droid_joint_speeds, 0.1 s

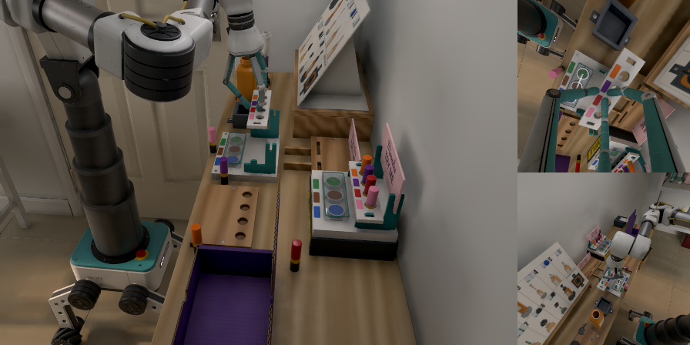R joints 78 32 -87 128 70 -94 94, 471 -14 970, 15 1 -99, 99 2 15, 14, tips 0 -16 197, 9 8 197, -9 8 197. Torso joints 418. Base. Camera 572 -964 1486, -8 79 -61, 99 10 1

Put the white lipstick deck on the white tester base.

[-0.18, 0.29, -0.11, 0.08, -0.25, 0.14, -0.16, 0.80, 0.000, 0.000, 0.000, 0.000, 0.000, 0.000, -0.009, -0.013, 0.000, 0.000, 0.000, 0.000, 0.00]
